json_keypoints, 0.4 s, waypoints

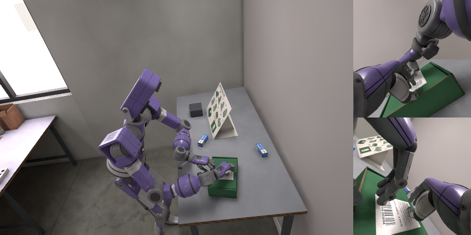R 584 -3 95, 39 36 -85, 43 74 52, 13, tips 16 36 121, 21 64 125, 4 64 125, -12 65 121. L 470 -13 101, 46 0 -89, -89 -1 -46, 16, tips 15 -31 124, 21 -63 125, 4 -62 125, -13 -62 121. Base. Camera 699 -948 1226, -30 76 -58, 95 25 -17
{"right": {"points": [537.3, -46.0, 196.0, 577.3, -14.9, 86.0, 591.7, 9.7, 103.2], "thumb": [16.0, 35.9, 121.3], "index": [21.2, 64.4, 125.1], "middle": [3.9, 64.0, 125.4], "ring": [-12.0, 64.9, 121.4]}, "left": {"points": [414.6, -13.2, 207.0, 454.3, -13.2, 92.4, 486.1, -13.0, 109.0], "thumb": [15.2, -31.2, 124.1], "index": [21.4, -62.5, 125.3], "middle": [4.1, -61.7, 124.8], "ring": [-12.6, -62.2, 121.1]}, "base": [0.0, 0.0, 0.000]}

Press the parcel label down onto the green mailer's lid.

{"right": {"points": [535.3, -46.0, 179.2, 563.5, -31.4, 57.7, 596.2, 24.2, 94.7], "thumb": [24.3, -5.2, 123.7], "index": [21.2, 64.1, 125.2], "middle": [3.9, 64.6, 125.5], "ring": [-12.1, 65.4, 121.4]}, "left": {"points": [397.1, 54.0, 218.8, 452.7, 47.7, 111.1, 481.7, 44.7, 132.3], "thumb": [14.8, -30.5, 124.1], "index": [21.4, -62.6, 125.3], "middle": [4.1, -61.8, 124.9], "ring": [-12.6, -61.7, 121.2]}, "base": [-0.2, 0.1, 0.000]}
